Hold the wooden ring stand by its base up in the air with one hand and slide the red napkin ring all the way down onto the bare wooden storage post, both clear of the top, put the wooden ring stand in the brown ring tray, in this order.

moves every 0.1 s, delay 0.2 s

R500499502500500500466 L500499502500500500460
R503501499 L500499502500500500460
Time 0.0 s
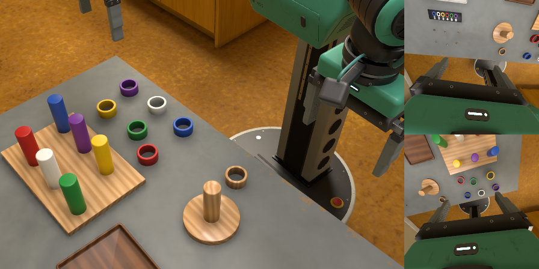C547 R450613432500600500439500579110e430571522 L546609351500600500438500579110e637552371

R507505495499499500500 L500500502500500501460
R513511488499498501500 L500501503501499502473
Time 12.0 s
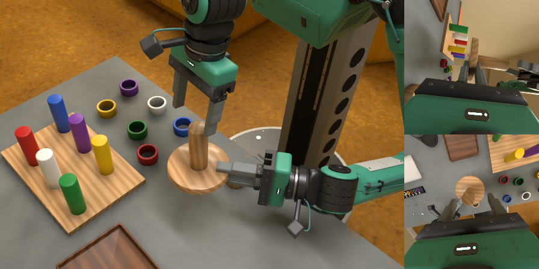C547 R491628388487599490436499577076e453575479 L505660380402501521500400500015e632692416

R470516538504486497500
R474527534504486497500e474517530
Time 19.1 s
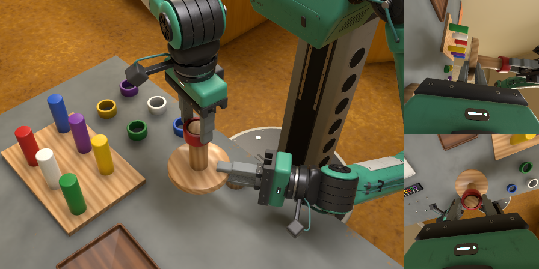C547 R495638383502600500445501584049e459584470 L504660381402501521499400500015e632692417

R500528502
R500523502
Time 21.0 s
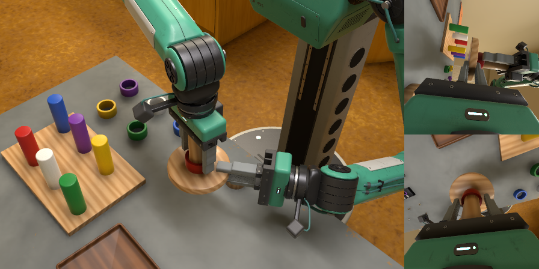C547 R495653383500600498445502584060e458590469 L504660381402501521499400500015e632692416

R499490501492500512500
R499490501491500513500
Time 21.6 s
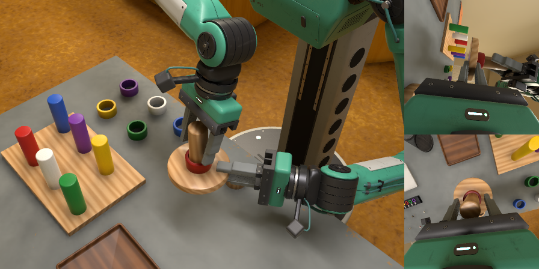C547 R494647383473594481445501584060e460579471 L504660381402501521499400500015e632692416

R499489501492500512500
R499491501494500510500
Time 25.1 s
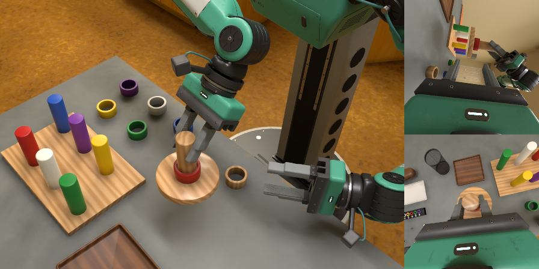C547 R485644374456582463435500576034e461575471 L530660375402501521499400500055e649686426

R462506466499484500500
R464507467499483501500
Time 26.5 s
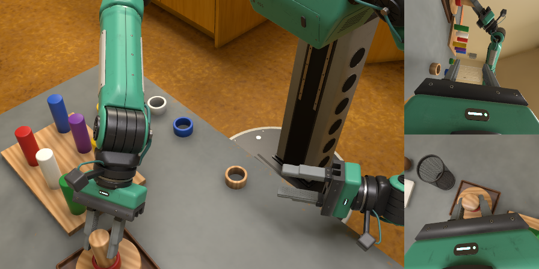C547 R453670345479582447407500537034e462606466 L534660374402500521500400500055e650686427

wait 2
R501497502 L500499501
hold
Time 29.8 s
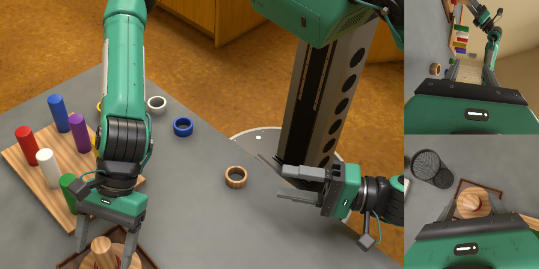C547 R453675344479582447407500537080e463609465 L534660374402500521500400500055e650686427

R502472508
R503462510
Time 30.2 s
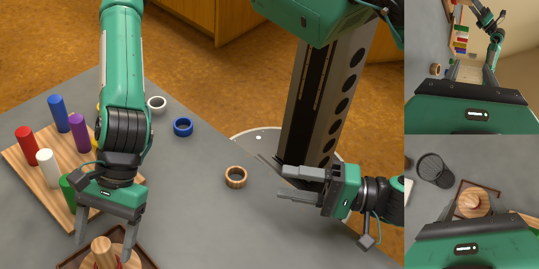C547 R454667346479582447407500537080e459601468 L534660374402500521500400500055e650686427

R503468507
R502478506
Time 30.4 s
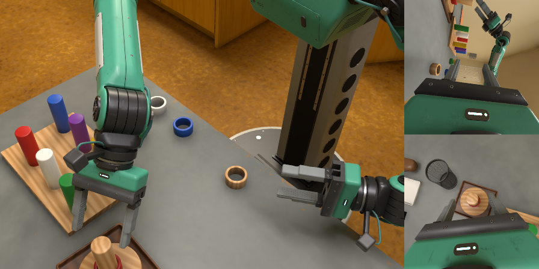C547 R455658348479582447407500537080e457596470 L534660374402500521500400500055e650686427

R502489504
R500495502
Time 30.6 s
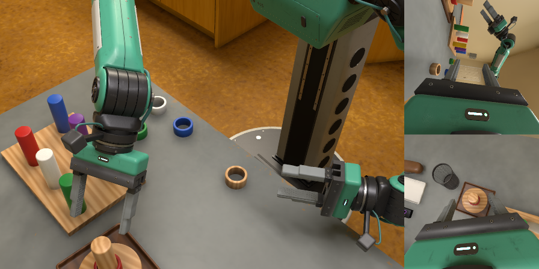C547 R455651349479582447407500537080e456593471 L534660374402500521500400500055e650686427

hold
hold
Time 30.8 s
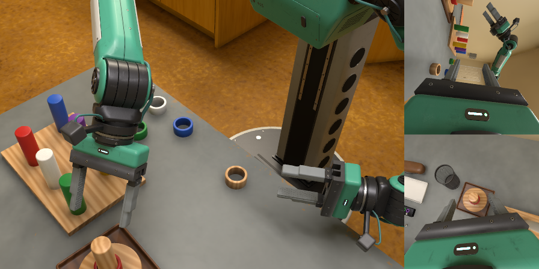C547 R455650350479582447407500537080e456592471 L534660374402500521500400500055e650686427

hold
hold
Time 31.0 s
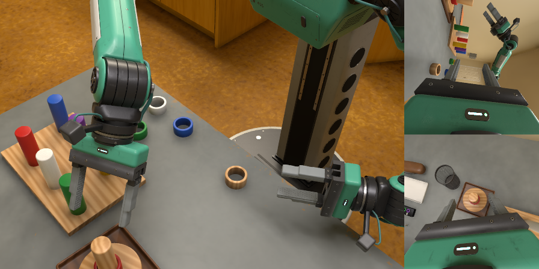C547 R455650349479582447407500537080e456592471 L534660374402500521500400500055e650686426

hold
R500500502
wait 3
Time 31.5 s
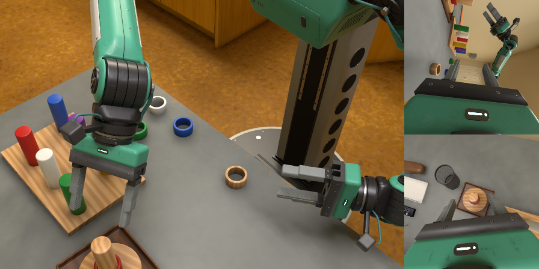C547 R455650350479582447407500537080e456592471 L534660374402500521500400500055e650686427

hold
hold
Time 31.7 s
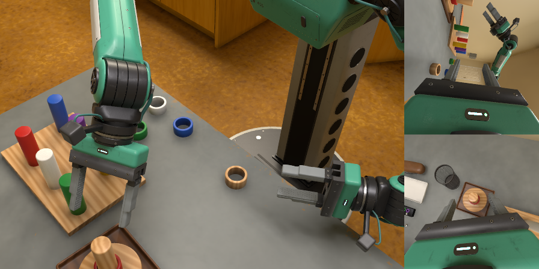C547 R455650350479582447407500537080e456592471 L534660374402500521500400500055e650686427

hold
hold
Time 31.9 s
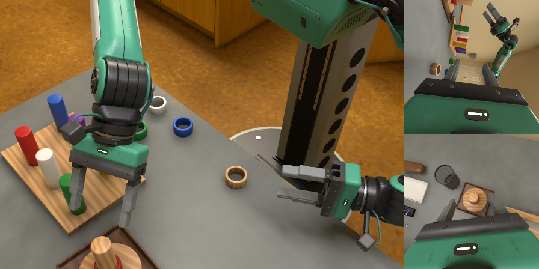C547 R455650350479582447407500537080e456592471 L534660374402500521500400500055e650686427

hold
hold
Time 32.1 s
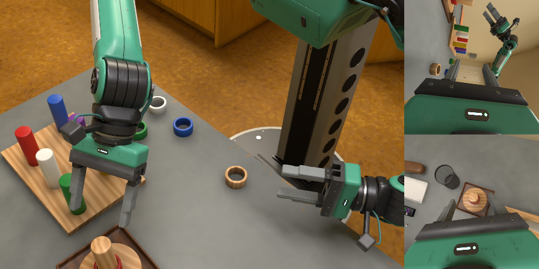C547 R455650350479582447407500537080e456592471 L534660374402500521500400500055e650686427

hold
hold
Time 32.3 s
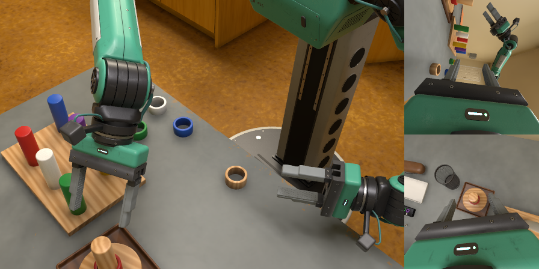C547 R455650350479582447407500537080e456592471 L534660374402500521500400500055e650686427

done
